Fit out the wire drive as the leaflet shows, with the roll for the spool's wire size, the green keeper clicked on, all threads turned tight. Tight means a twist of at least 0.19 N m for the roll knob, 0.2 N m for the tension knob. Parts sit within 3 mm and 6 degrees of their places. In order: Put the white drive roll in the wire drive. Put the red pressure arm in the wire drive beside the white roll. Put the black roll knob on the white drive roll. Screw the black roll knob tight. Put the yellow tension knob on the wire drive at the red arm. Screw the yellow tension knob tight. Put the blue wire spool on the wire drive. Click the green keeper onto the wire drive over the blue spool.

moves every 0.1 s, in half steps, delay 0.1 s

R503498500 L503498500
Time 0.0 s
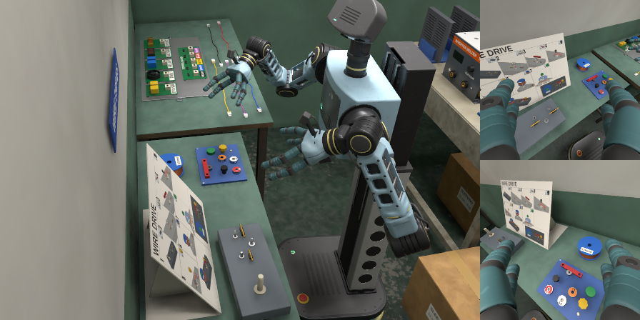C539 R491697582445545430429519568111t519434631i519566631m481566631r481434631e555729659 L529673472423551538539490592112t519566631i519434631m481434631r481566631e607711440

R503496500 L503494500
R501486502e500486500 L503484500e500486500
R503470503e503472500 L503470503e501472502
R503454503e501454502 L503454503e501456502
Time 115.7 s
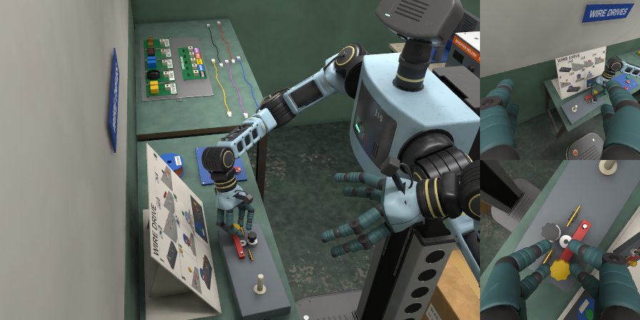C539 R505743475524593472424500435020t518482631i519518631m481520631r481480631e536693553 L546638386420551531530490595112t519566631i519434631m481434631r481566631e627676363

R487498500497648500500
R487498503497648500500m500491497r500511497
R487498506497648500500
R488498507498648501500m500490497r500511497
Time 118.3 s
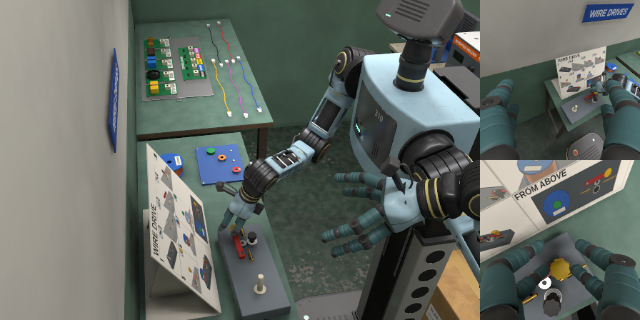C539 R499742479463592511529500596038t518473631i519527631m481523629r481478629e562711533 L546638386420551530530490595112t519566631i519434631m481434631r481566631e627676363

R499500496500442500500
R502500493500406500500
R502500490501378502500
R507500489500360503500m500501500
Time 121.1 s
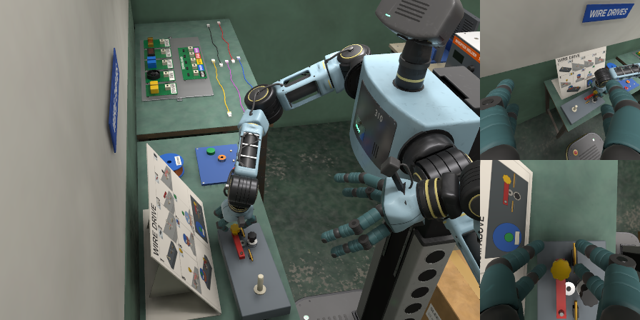C539 R501742481487591538595501531038t518473631i519527631m481527631r481473631e523676533 L546638386420551530530490595112t519566631i519434631m481434631r481566631e627676363

hold
hold
hold
hold
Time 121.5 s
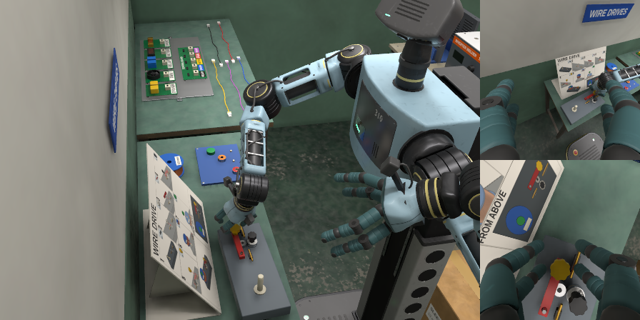C539 R500742481477591534583500555038t518473631i519527631m481527631r481473631e522674536 L546638386420551530530490595112t519566631i519434631m481434631r481566631e627676363

hold
Rt500505500i500495500m500496500r500505500
hold
Rt500505500i500495500m500496500
Rt500505500i500495500m500496500r500505500
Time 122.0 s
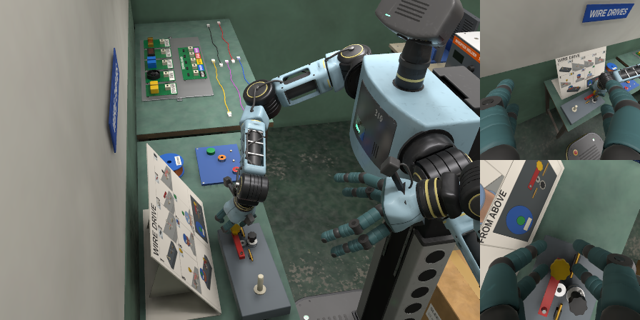C539 R500742481477591534583500555030t518477631i519523631m481524631r481477631e522674536 L546638386420551530530490595112t519566631i519434631m481434631r481566631e627676363

Rt500504500i500496500m500496500r500504500
Rm500496500
Rt500509497i500486495m500487496r500514495
Rt500519492i500472486m500471487r500529486
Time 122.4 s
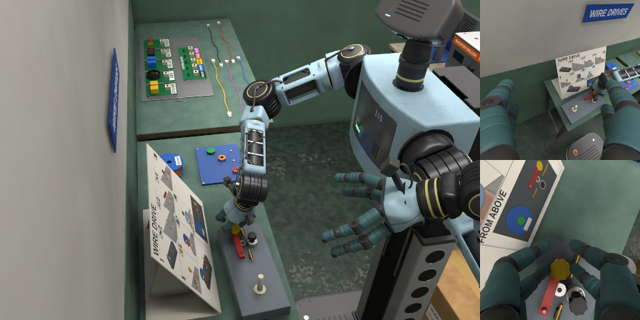C539 R500742481477591534583500555022t518481631i519519631m481521631r481479631e522674536 L546638386420551530530490595112t519566631i519434631m481434631r481566631e627676363

Rt500522488i500466480m500464480r500537479
R503498503t500492503i500510504m500499501r500501501
Ri500516507m500499501
hold
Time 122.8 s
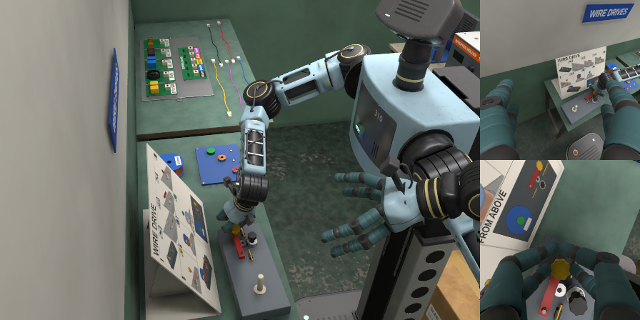C539 R500742481477591534583500555001t518489628i519506626m481520631r481480631e522674536 L546638386420551530530490595112t519566631i519434631m481434631r481566631e627676363

R503500503500504500500i500509503m500497500
R504500505500528500500i500503500r500504499
R505500506500558500500i500501500m500496499
R509500505498596501500r500505499
